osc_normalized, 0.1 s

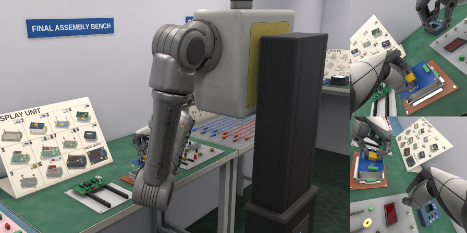R 506 -151 910, 0 0 -100, 64 76 0, 7, tips 16 34 134, 17 67 135, 7 47 80, -11 43 71. L 421 19 887, 2 0 -100, -100 2 -2, 21, tips 16 -32 134, 26 -69 135, 7 -69 135, -12 -47 60. Base. Camera -497 898 1418, 64 -72 -28, -75 -66 0

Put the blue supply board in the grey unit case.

[0.000, 0.000, 0.000, 0.000, 0.000, 0.000, 0.85, 0.000, 0.000, 0.000, 0.000, 0.000, 0.000, 0.000, 0.000, 0.000, 0.000, 0.000, 0.000, 0.000, 0.000, -0.006, 0.000, 0.000, 0.000, 0.88, 0.000, 0.000, 0.000, 0.000, 0.000, 0.000, 0.000, 0.000, 0.000, 0.000, 0.000, 0.000, 0.000, 0.000, 0.000]
